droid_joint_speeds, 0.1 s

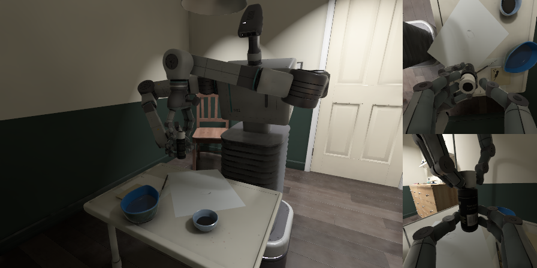R joints 95 72 -119 122 -86 -36 -117, 567 -130 124, 76 65 0, 65 -76 0, 25, tips 0 -23 145, 12 19 146, -12 19 146. L joints 107 2 -77 89 88 -102 -102, 575 -123 193, 0 0 -100, 99 -16 0, 33, tips 0 26 145, 12 -24 146, -12 -25 147. Torso joints 111. Camera 1128 276 380, -84 -48 -27, -49 87 -1

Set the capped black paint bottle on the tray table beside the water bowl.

[0.00, 0.00, 0.00, 0.00, 0.00, 0.00, 0.00, 0.92, 0.000, 0.000, 0.000, 0.000, 0.000, 0.000, 0.000, 0.000, 0.000, 0.30, 0.07, -0.27, 0.01, 0.31, 0.26, 2.02, 0.74, 0.000, 0.000, 0.000, 0.000, 0.000, 0.000, 0.000, 0.000, 0.000, 0.001]
